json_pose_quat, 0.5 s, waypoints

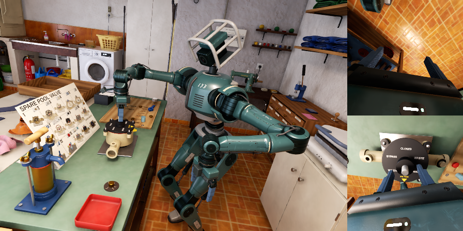R 508 -56 988, 0 0 -100, -14 -99 0, 61. L 281 403 853, 0 0 -100, 0 100 0, 110. Base. Camera 737 931 1437, -44 -81 -38, -90 43 12
{"right": {"position": [0.508, -0.056, 0.988], "rotation": [0.002, -0.997, 0.071, -0.002], "gripper": 0.061}, "left": {"position": [0.281, 0.403, 0.853], "rotation": [0.000, 0.000, -1.000, 0.000], "gripper": 0.110}, "base": [0.000, 0.000, 0.000]}

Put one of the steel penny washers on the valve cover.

{"right": {"position": [0.503, -0.072, 1.019], "rotation": [0.002, -0.996, 0.090, -0.002]}, "left": {"position": [0.280, 0.403, 0.854]}}
